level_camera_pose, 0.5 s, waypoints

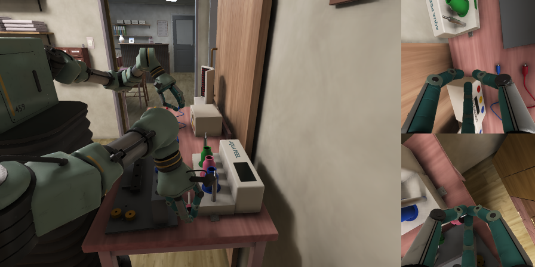R -22 404 388, 28 96 -5, -80 21 -56, 2, tips 0 -10 146, 5 3 145, -9 7 146. L -89 275 884, 55 82 -17, -79 44 -43, 20, tips 0 18 146, 15 -9 146, -16 -9 147. Base. Camera 475, 1 42 91, 100 -2 0
R495601347528596495420521444002t500500500i500500500m500500500 L478569471555582483421544457020t500500500i500500500m500500500 B500500500

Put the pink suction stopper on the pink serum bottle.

R498568362552579468441507419000t500505498i496498498m507494496 L478569472555582483421544457020
